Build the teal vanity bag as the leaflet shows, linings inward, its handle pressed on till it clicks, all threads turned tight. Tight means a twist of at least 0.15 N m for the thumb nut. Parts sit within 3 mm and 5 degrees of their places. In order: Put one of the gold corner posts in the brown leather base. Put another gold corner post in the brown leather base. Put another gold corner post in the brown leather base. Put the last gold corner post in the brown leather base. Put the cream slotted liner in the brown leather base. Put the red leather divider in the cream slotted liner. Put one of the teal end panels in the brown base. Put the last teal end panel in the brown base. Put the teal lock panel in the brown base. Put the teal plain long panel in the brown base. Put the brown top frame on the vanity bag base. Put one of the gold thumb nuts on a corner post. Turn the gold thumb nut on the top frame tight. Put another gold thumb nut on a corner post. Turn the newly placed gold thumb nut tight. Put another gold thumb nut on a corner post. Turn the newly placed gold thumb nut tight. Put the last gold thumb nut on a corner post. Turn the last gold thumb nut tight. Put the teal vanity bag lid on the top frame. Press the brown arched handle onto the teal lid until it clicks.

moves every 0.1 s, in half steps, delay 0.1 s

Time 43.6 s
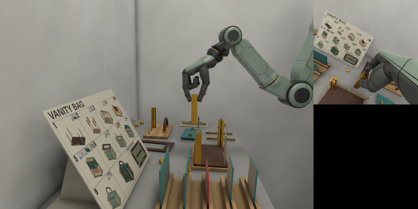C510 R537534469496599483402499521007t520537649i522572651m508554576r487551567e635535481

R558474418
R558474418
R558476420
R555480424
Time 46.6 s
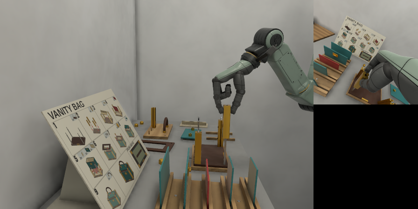C510 R555542443495598483402499521007t520537649i522572651m508554576r487551567e652539476

R502560500
R502558500
R500554502
R500550502500500500500
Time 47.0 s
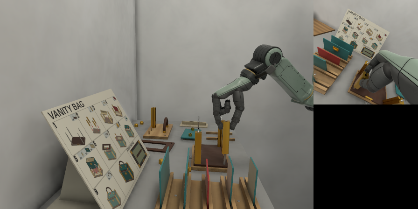C510 R555555443495599484402498521007t520537649i522572651m508554576r487551567e659540479

R500538500
R500524500
R500510500
R500502500
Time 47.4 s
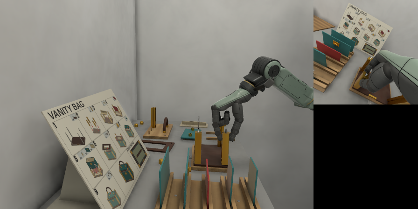C510 R555564443495599484402499521007t520537649i522572651m508554576r487551567e663540481

hold
hold
Rt502508498i501492497
Rt499500500i500499500
Rt500499500i500501500
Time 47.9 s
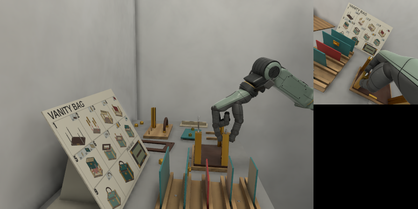C510 R555564443495599484402498521008t521536649i522572651m508554576r487551567e663540481

hold
Rt500499500i500501500
hold
Rt500495500i499505500m500500501r500500501
Rt500492500i498511499m500501504r500498506
Rt500492500m500498508
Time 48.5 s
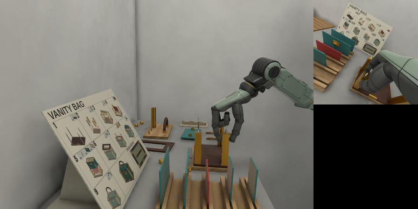C510 R555564443495599484402498521014t520532649i521577651m508554576r487551568e663540481

Rt500496500m500498510r500499506
Rr500499507
Rt500501500m500500503
R500496500i500499500m500500503r500499504
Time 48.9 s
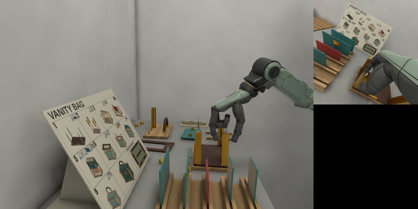C510 R555564443495599484402498521023t520527649i520585650m508552586r487549577e663540481

R500488500
R500474500r500500501
R500458500m500500501
R500448502
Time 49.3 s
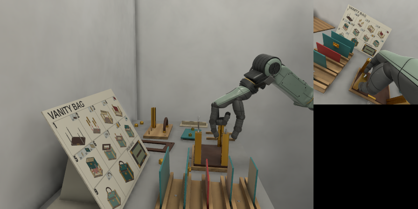C510 R555560443495598483402498521022t520527649i520585650m508552589r487548579e662540481

R497442507
R485452527502500500500
R467478563504500497500
R454494588504500497500
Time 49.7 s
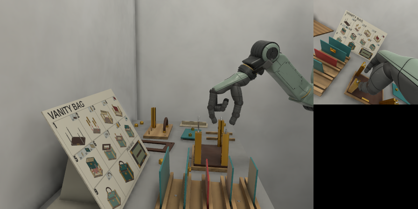C510 R552549450495599485402498521022t520527649i520585650m508552589r487548580e655539479

R451500597504500499500
R451500595504500499500
R451500595504500499500
R451500595504500499500
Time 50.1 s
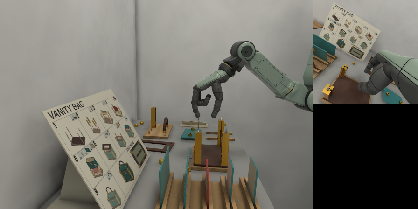C510 R541549472497599487402499520022t520527649i520585650m508552589r487548580e646538482

R451500595506502501500
R451500595506502501500
R451500595
R451498595504500499500
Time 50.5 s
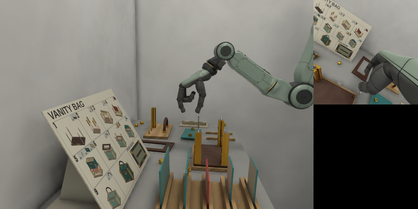C510 R530549493497599489402499521022t520527649i520585650m508552589r487548580e636535487

R451498595506500499500
R451500595506502501500
R451500595506502501500
R450500593
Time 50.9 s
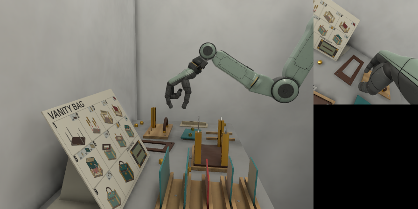C510 R519549515498600493402500521022t520527649i520585650m508552589r487548580e625530496

R450500593504500499500
R451500595506500499500
R451498595
R450498593504502501500
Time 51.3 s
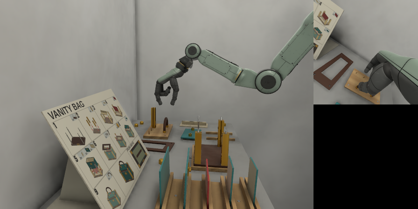C510 R508549536500600495402501520022t520527649i520585650m508552589r487548580e613521506

R450498593506502501500
R452500591
R454502588504500501500
R461508573506500501500
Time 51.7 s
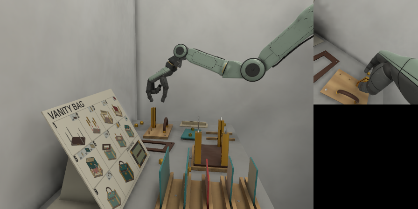C510 R497550557500600498402501521022t520527649i520585650m508552589r487548580e602508518

R477524541
R490530514
R496518501
hold
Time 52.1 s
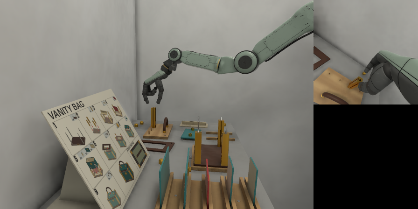C510 R494554563500600499402501521022t520527649i520585650m508552589r487548580e599504521

hold
hold
hold
hold
hold
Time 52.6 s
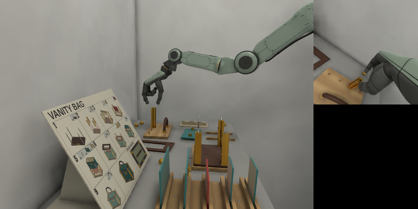C510 R494554563500600500402500521022t520527649i520585650m508552589r487548580e600504520

R502514500
R504528501500498500500
R504534501
R500534502
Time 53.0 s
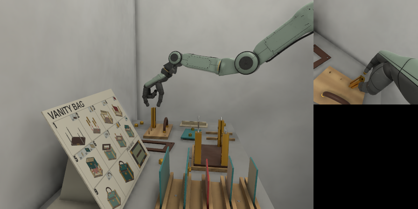C510 R494559563500600500402500520022t520527649i520585650m508552589r487548580e600505520

R500534500
R500530500
R502518500
R502506500
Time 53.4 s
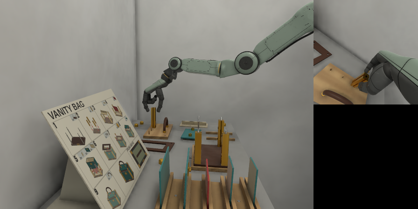C510 R494565563500600500402500520022t520527649i520585650m508552589r487548580e600505520

R500500500
hold
Rt500502500i500498500
Rt499505500i500495500
Ri500495500
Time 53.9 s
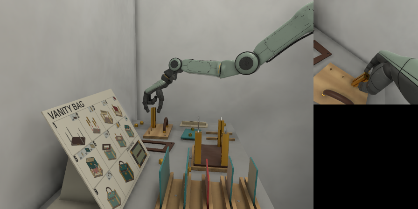C510 R494566563500600500402500520019t520529649i520583650m508552589r487548580e600505520

Rt499505500i500495500
Rt500505500i500495500
Rt500505500i500495500
Rt501504500i501495500
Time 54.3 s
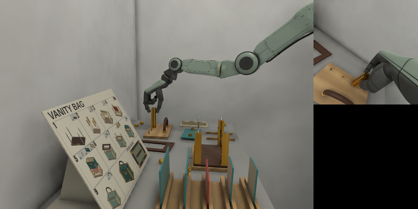C510 R494565563500600500402500520011t519535649i520578650m508552589r487548580e600505520

Rt500505500i501494500
Rt500501500i500498500
Rt501507498i501494498m500500499r500500499
Rt501512496i502488496m500500496r500500496
Rt501516495i502485495
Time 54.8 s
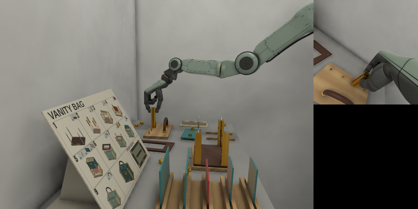C510 R494566563500600500402500520007t520537649i521574650m508552589r487548579e600505520

R500496500m500500496r500500496
R500486500i502485495m500500496r500500497
R502472498t502515496m500500496r500500497
R505452493m500500496r500501497
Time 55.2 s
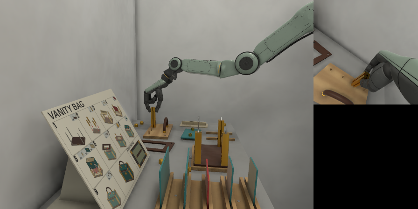C510 R494563563500600500402500520005t519538648i521574650m508552583r487548574e601505520

R511438484m500500496r500501497
R524440465
R533448449m500500497r500501497
R539452438
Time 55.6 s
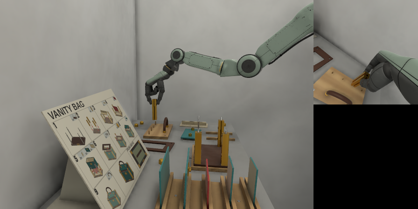C510 R497552559499600500402499520005t519538649i521574650m508553579r487549571e603509517

R545448428m500501498r500501497
R550446421
R551448417
R553454417
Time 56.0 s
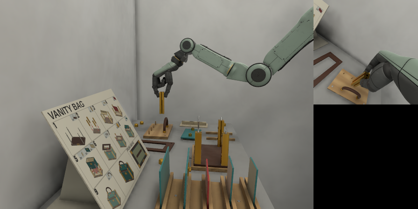C510 R507541544499600501402499520006t519538649i521574650m509553577r487551568e610518509

R555462414
R555468412
R556474410
R558482410
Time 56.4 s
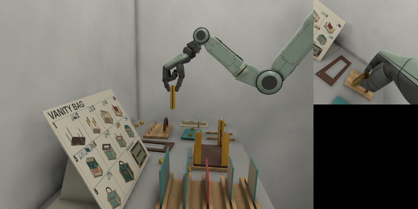C510 R520531523499600501402499521006t519538649i521574650m509554576r487551567e618526498

R560492407
R560498407
R558504408
R552506419
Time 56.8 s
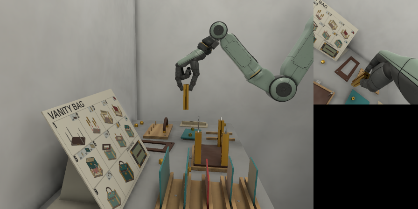C510 R534529502499600501402499520006t519538649i521574650m509554576r487551567e628532489

R537506440
R522506463498502498500
R509504484
hold
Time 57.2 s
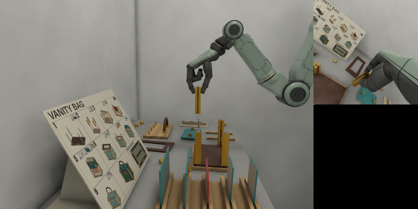C510 R541531491499600500402499522006t519538649i521574650m509554576r487551567e633534485

R500500500500498498500
hold
hold
hold
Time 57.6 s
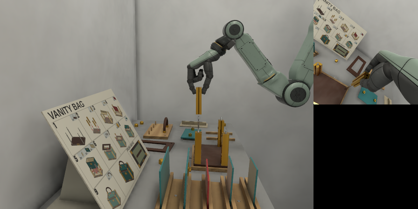C510 R541531491500600500402500521006t519538649i521574650m509554576r487551567e632534485

hold
R502502502500500502500
R504506501500498502500
R504506499500498502500
R502508500500498502500
